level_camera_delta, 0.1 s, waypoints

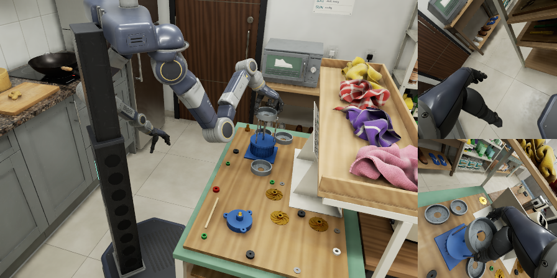R 269 613 1217, 2 100 -4, 98 -1 19, 85, tips 15 -4 124, 24 96 125, 6 96 125, -10 43 56, -22 42 51. L -254 948 1420, 0 100 0, -71 0 -70, 96, tips 15 12 123, 21 -106 124, 4 -106 125, -13 -107 122, -28 -104 102. Base. Camera 1655, 1 53 85, 100 -2 0

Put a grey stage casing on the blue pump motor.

R500530500501499501485t500516502i499490501m500492500r500500500l501498502 L500500500500502500500 B500500500
